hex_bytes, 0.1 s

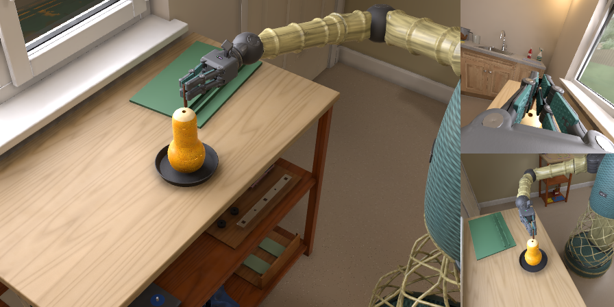R -100 931 1260, -65 0 -76, -76 1 65, 9. Camera 1195, 0 67 74, 100 0 0

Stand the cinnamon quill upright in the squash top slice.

7E780D7FD800800800FFF
